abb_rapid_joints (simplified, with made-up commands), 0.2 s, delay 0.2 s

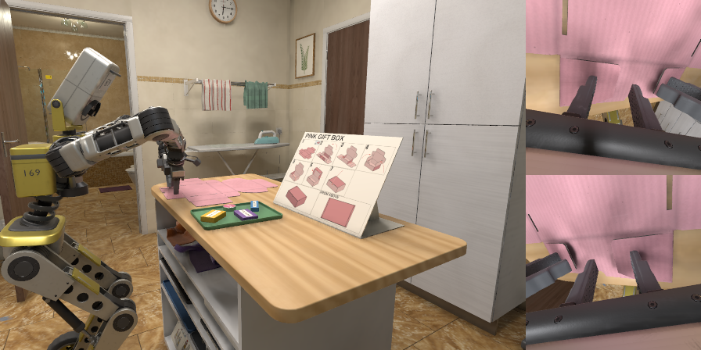R joints 115 31 -115 110 -63 49 68, 397 -12 33, 0 42 -91, 0 -91 -42, 45. L joints 116 46 -117 115 -63 54 56, 396 96 32, 0 -42 -91, -1 -91 42, 45. Torso joints 284. Base. Camera 167 -1319 319, 43 88 -18, 90 -44 0
T_ROB_R: MoveAbsJ [115.2,30.6,-115.0,110.3,-63.3,48.8,67.6], v10, fine, tool0;
T_ROB_R: g_MoveTo 45.0;
T_ROB_L: MoveAbsJ [116.3,46.1,-117.0,114.8,-62.6,54.5,56.5], v10, fine, tool0;
T_ROB_L: g_MoveTo 44.6;
Set_torso [283.9];
Set_base [0.0,0.0,0.0];

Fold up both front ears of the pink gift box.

T_ROB_R: MoveAbsJ [119.8,31.4,-110.1,107.7,-57.3,56.8,66.2], v200, fine, tool0;
T_ROB_R: g_MoveTo 52.3;
T_ROB_L: MoveAbsJ [121.2,46.1,-112.4,111.9,-56.7,62.5,56.1], v200, fine, tool0;
T_ROB_L: g_MoveTo 52.7;
